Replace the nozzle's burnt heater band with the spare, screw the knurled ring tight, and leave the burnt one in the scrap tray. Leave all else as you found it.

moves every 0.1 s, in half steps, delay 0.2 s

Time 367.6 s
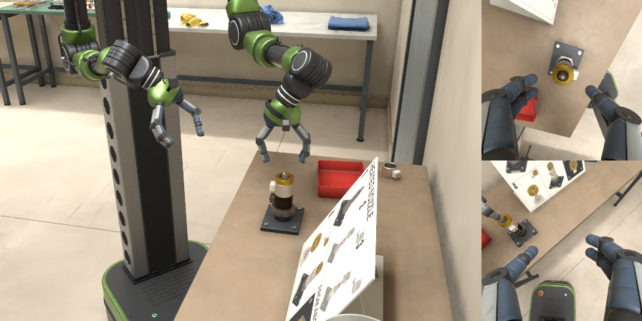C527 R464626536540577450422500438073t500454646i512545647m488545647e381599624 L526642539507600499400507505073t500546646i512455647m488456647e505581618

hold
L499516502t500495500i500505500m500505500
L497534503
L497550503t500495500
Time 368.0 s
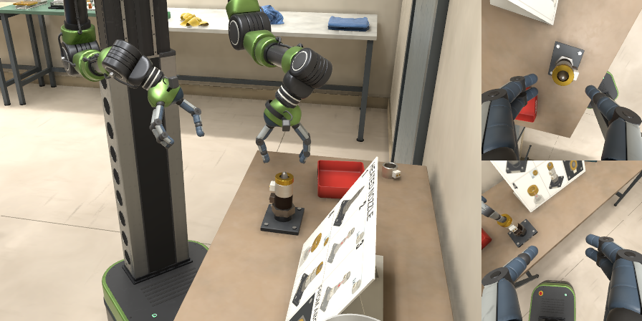C527 R464626535540577450422500438073t500454646i512545647m488545647e381599624 L526643539507600499400507505072t500545646i512456647m488456647e505581618

L499558502t500495500i500505500m500505500
L500554500t500495500i500505500m500505500
L499548502t500495500i500505500m500505500
L500534503t500495500i500505500m500505500
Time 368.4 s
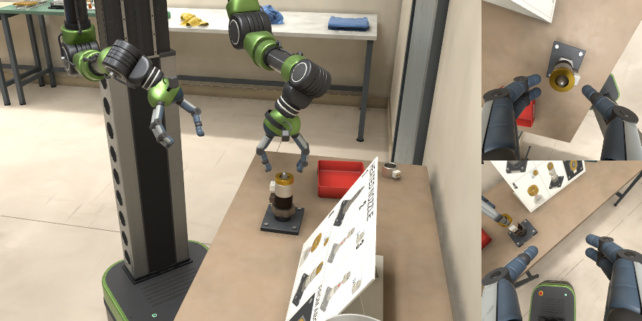C527 R464626536540577450422500438073t500454646i512545647m488545647e381599624 L526651539507600500400507505059t500539646i512462647m488462647e506580616

L500520503t500495500i500505500m500505500
L500510503t500495500i500505500m500505500
Lt500495500i500505500m500505500
Lt500495500i500506500m500506500
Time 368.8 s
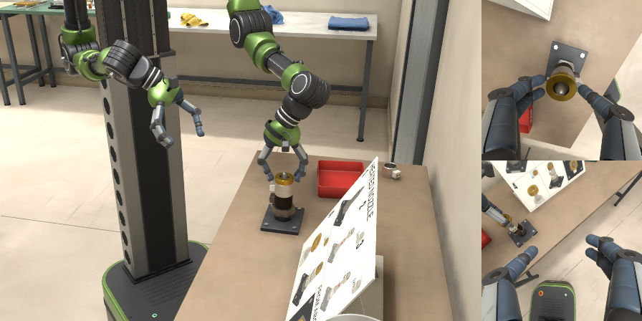C527 R464626535540577450422500438073t500454646i512545647m488545647e381599624 L526656539507600499400507505049t500533646i512467647m488467647e506579616

Lt500495500i500506500m500506500
Lt500499500i500506500m500506500
Lt500494499i500505499m500505499
Lt500481494i500514496m500514496
L499498502500498500500t500469487i500522492m500523492
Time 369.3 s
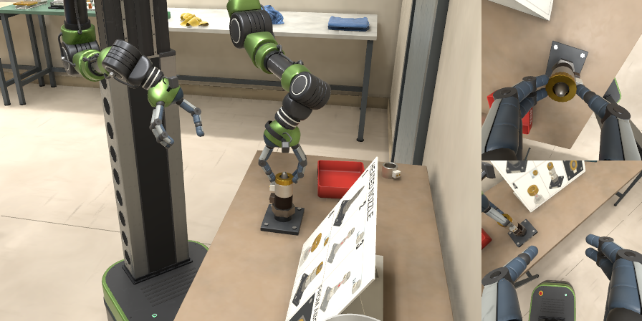C527 R464626535540577450422500438073t500454646i512545647m488545647e381599624 L526656539507600499400507505040t500530646i512473647m488472647e506579616

L499498502500486500500t500467485i500525491m500526491
L499498502500468500500t500467485i500526490m500527490
L500496500500442500500t500468486
L502496501500420500500
L502496501500396500500i500525491
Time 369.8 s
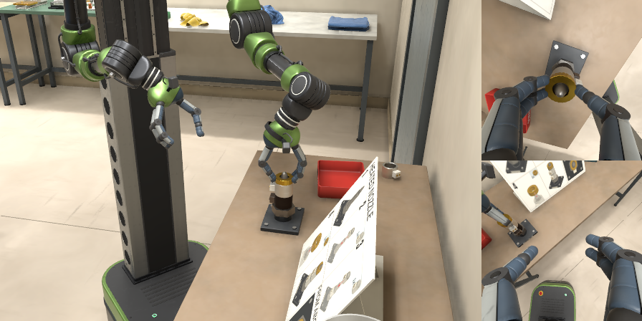C527 R464626535540577450422500438073t500454646i512545647m488545647e381599624 L526656539507600500400507496036t500527645i512474646m488473647e505581617

L502496501499378502500
L502496501499366502500
L502496501499360502500
L502496501498358499500
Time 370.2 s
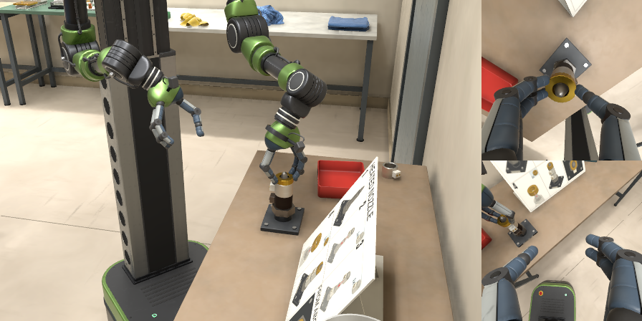C527 R464626535540577450422500438073t500454646i512545647m488545647e381599624 L526656538506600504413507452036t500527645i512474646m488473647e503585623

L502496501498360499500
L500496500498376499500
L500496500496400499500
L499496502496434499500
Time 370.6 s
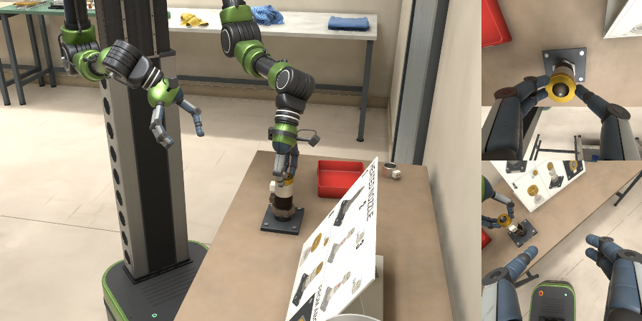C527 R464626535540577450422500438073t500454646i512545647m488545647e381599624 L526656538501600508478508403036t500527645i512474646m488473647e497591632

hold
hold
hold
hold
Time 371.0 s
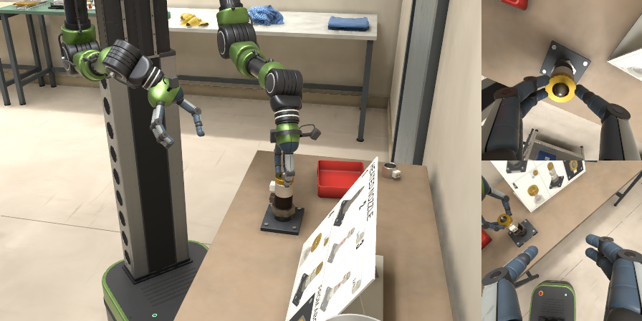C527 R464626536540577450422500438073t500454646i512545647m488545647e381599624 L526656538498600506513507401036t500527645i512474646m488473647e496592633

hold
L497496500500498500500t500476491i500520494m500521493
Lt500491498i500507499m500507499
L497496500500514500500t500501500i500499500m500499500
L497498500500540500500t500502500i500498500m500498500
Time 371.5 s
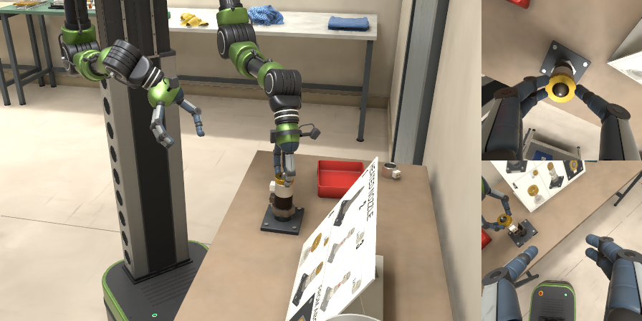C527 R464626536540577450422500438073t500454646i512545647m488545647e381599624 L526656538498600507515507401036t500527645i512474646m488473647e495592633

L496498502500580500500t500503500i500498500m500497500
L497498503500616500500t500504500i500497500m500497500
L497500503500640500500t500509500i500491499m500492499
L499498502497652500500t500507500i500493499m500494499
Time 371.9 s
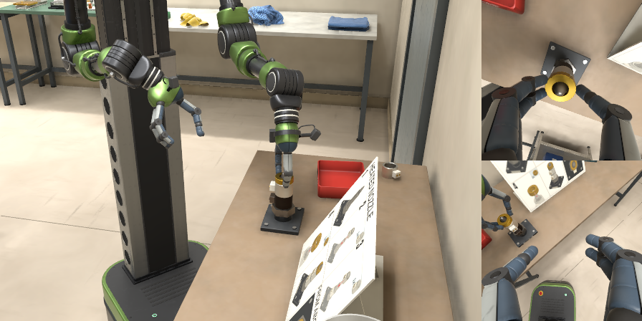C527 R464626536540577450422500438073t500454646i512545647m488545647e381599624 L526656538500600507499507400042t500530645i512471647m488470647e496591633

L497498500496656502500i500495500
L499496502497658503500t500501500
L497498503500658503500
L497496503500658503500
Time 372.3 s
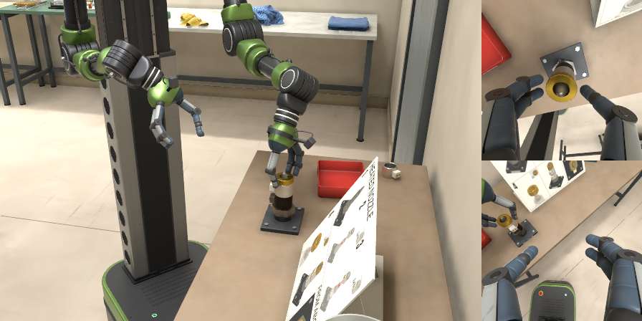C527 R464626535540577450422500438073t500454646i512545647m488545647e381599624 L526656539506600505422508438057t500538645i512464647m488464646e502586624

L497496503500658503500
L496496505500656503500
L498496506502656501500
L498496506502656501500
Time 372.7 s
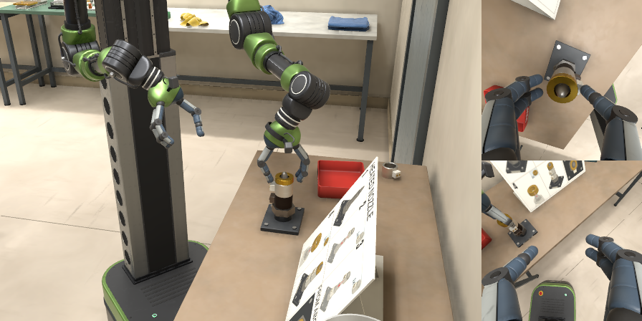C527 R464626535540577450422500438073t500454646i512545647m488545647e381599624 L526656538507600498402508518057t500538645i512463647m488464646e507576612

L498496506503656500500
L498496506503658500500
L501496506501658498500
L501496506501658498500
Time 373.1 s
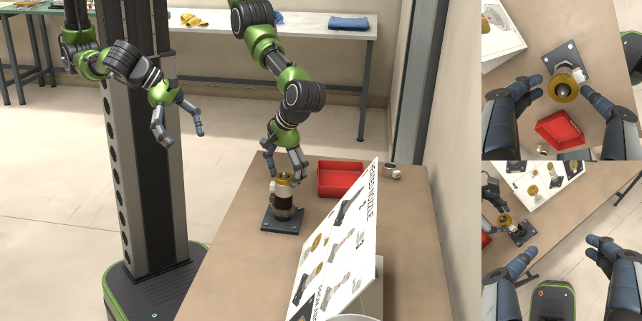C527 R464626535540577450422500438073t500454646i512545647m488545647e381599624 L526656538504600493440508579057t500538645i512463647m488464646e506569605

L501498506501656498500
L502498504500656497500
L502498504500656497500
L503498503498658496500
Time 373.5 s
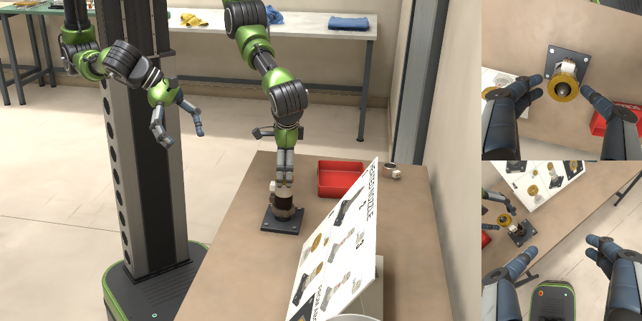C527 R464626535540577450422500438073t500454646i512545647m488545647e381599624 L526656538497600492520508598057t500538645i512463647m488464646e501571605

L502498501498658496500
L502498501498658496500
L500498503498658496500
L500498503498658496500
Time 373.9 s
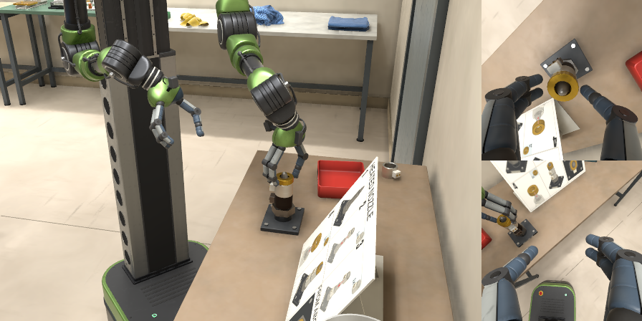C527 R464626535540577450422500438073t500454646i512545647m488545647e381599624 L526656538492600497591509540057t500538645i512463647m488464646e495583617

L502498501497658497500
L502496501497654497500
L503496500496634499500
L501496498496610499500
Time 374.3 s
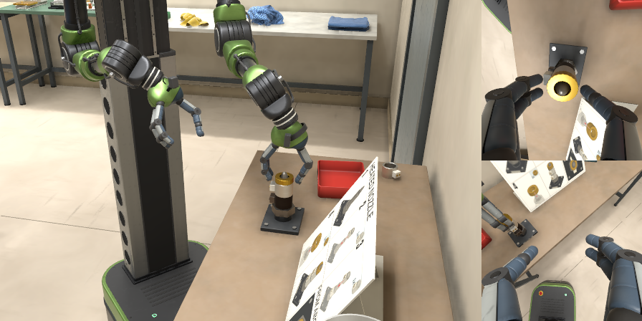C527 R464626535540577450422500438073t500454646i512545647m488545647e381599624 L526656539492600504594509467057t500538645i512463647m488464646e493589626

L501498498496572499500
hold
hold
hold
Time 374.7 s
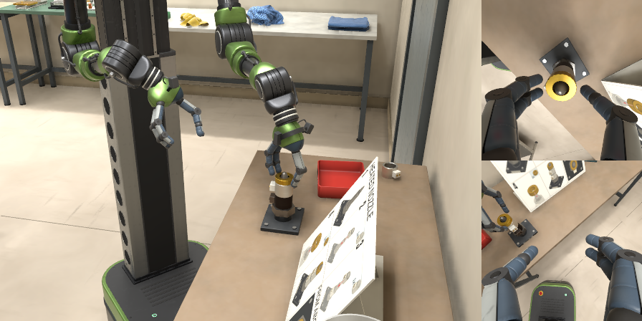C527 R464626536540577450422500438073t500454646i512545647m488545647e381599624 L526656538496600507555508417057t500538645i512463647m488464646e494592632

hold
hold
L500498503500496500500t500496501i500504500m500504501
L500496503500492500500t500488501i500512500m500512501
L500496503500484500500t500488500i500512500m500512500
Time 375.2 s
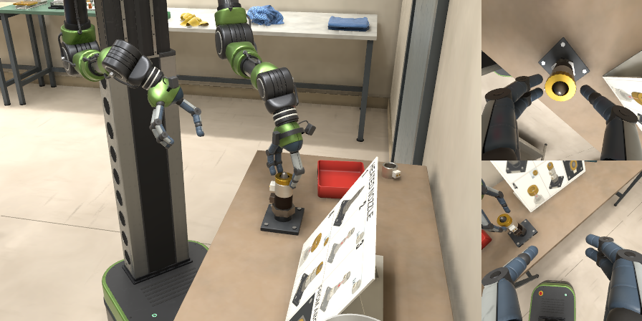C527 R464626535540577450422500438073t500454646i512545647m488545647e381599624 L526656538496600506549507413057t500538645i512463647m488464646e494592633

L500498503500470500500t500492498i500507499m500507499
L500498503500444500500t500483494i500514496m500513496
L502498504500416500500t500473489i500521493m500521493
L501496506500384500500t500473489i500521493m500521493
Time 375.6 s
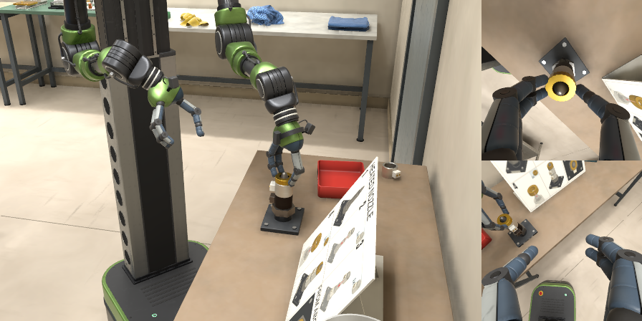C527 R464626535540577450422500438073t500454646i512545647m488545647e381599624 L526656538496600506555507417040t500529646i512472647m488472647e494592632

L501496506500362500500t500473489i500522493m500521493
L501496506501348498500t500470487i500524492m500523492
L499496504501342498500
L498496506501340498500
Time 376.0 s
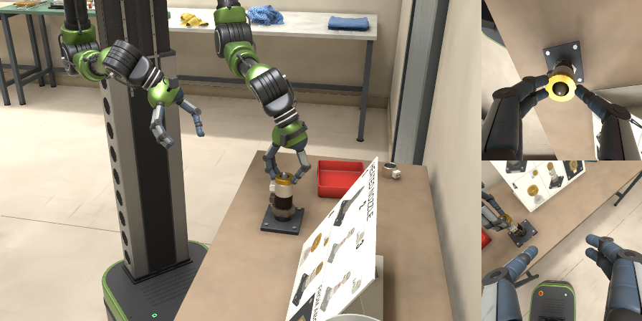C527 R464626535540577450422500438073t500454646i512545647m488545647e381599624 L526656539492600502594509466036t500527644i512473646m488473646e493589626

L498496506501338498500
L496496505503338500500
L497496503504338501500
L497496503504338501500
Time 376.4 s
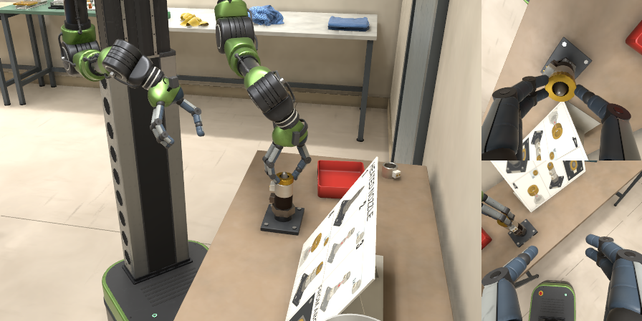C527 R464626536540577450422500438073t500454646i512545647m488545647e381599624 L527656539492600496591509540036t500526644i512473646m488474646e495583617

L496496502504338501500
L496496502503338503500
L497496500502338501500
L497496500500338503500
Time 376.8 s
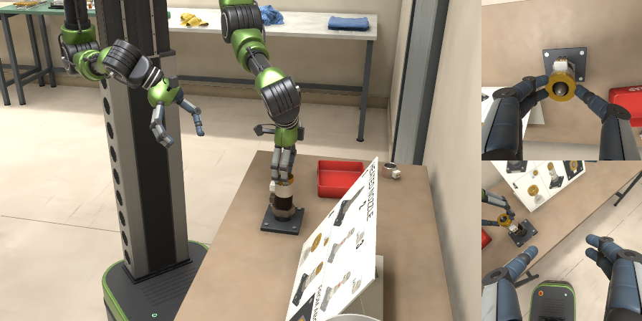C527 R464626536540576450422500438073t500454646i512545647m488545647e381599624 L526656539498600492528508596036t500527644i512473646m488474646e500573606

L497496500500338503500
L498496499499338504500
L498496499499338504500
L500496497499338504500
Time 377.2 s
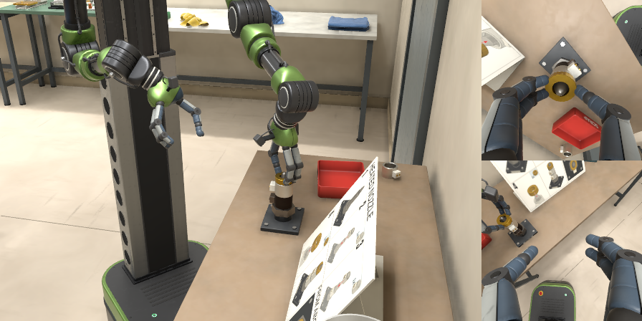C527 R463626535540577450422500438073t500454646i512545647m488545647e381599624 L526656539505600494445508583036t500527644i512473646m488474646e505570605

L500496497497338503500
L501496498497338503500
L501496498497338503500
L503496500496338502500
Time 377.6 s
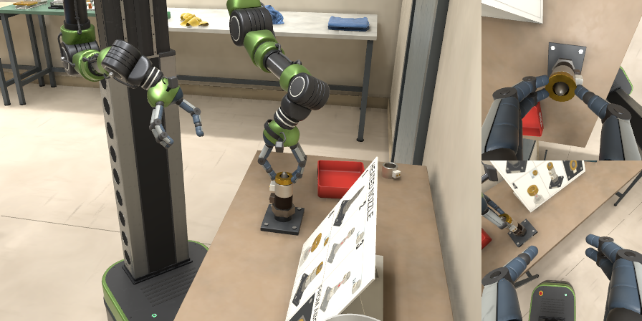C527 R463626535540577450422500438073t500454646i512545647m488545647e381599624 L526656539508600500401508512036t500527644i512473646m488474646e506578614

L503496500497338500500
L503496500497338500500
L504496501497340500500
L504496501496360499500
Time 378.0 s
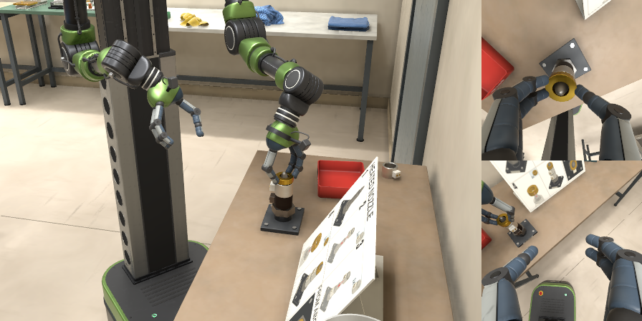C527 R463626535540577450422500438073t500454646i512545647m488545647e381599624 L526656539505600507435509424036t500527644i512473646m488474646e500589628

L503496503496386499500
L502496501494426498500
hold
L502496501497484497500
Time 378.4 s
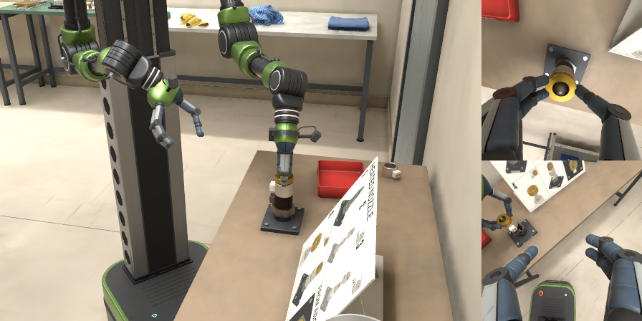C527 R463626535540577450422500438073t500454646i512545647m488545647e381599624 L526656538499600508497508400036t500527644i512473646m488474646e497591632

L502496501498494499500
hold
hold
hold
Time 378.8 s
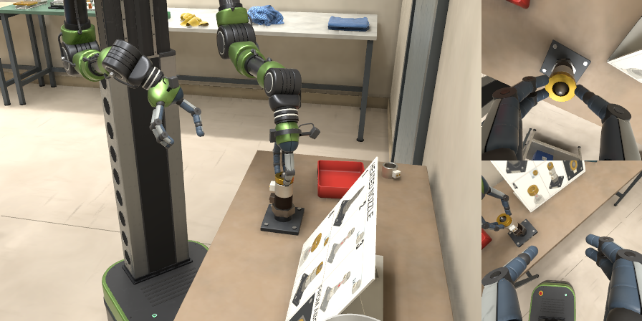C527 R464626535540577450422500438073t500454646i512545647m488545647e381599624 L526656538498600507515507401036t500527644i512473646m488474646e495592633

L502496504500498500500t500478492i500519494m500517495
Lt500492498i500507499m500506499
L500496503500516500500t500501500i500499500m500499500
L500496503498540499500t500502500i500498500m500498500
L500498503498580499500t500502500i500497500m500497500
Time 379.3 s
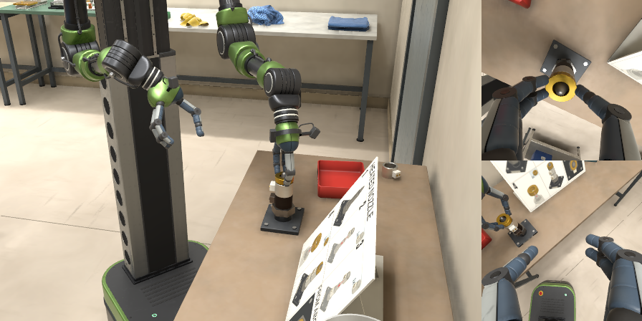C527 R464626535540577450422500438073t500454646i512545647m488545647e381599624 L526655538498600507515507401039t500529645i512472647m488473646e495592633

L499498504497616500500t500503500i500496500m500496500
L497500503499640502500t500508500i500493500m500492500
L497498500497652503500t500509501m500493500
L496498499497656503500t500508501
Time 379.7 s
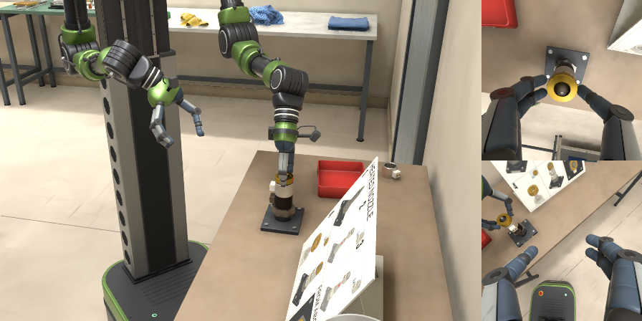C527 R464626536540577450422500438073t500454646i512545647m488545647e381599624 L526655539502600507473508404046t500532645i512469647m488469646e497591632

L497496500497658503500t500502501m500498500
L496496502497658503500t500499500
L497496503499658502500
L497496503500656503500t500498500
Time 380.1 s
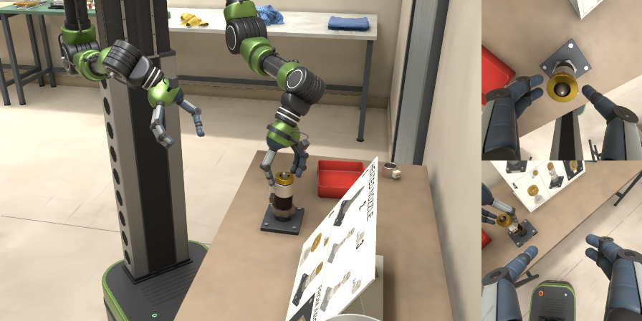C527 R464626535540577450422500438073t500454646i512545647m488545647e381599624 L526656539506600503411507456059t500540646i512464647m488464646e503586624

L498496506502656501500
L498496506502656501500
L498496506502656501500
L498496506502656501500
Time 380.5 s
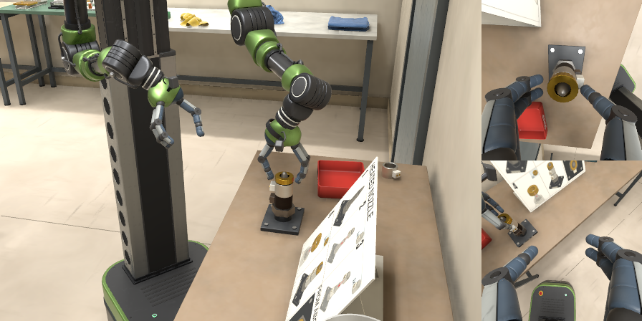C527 R464626535540577450422500438073t500454646i512545647m488545647e381599624 L526656539506600496412507548057t500538646i512464647m488464646e507574610

L499496504503658500500
L499496504501658498500
L500496503501658498500
L501498506500656497500
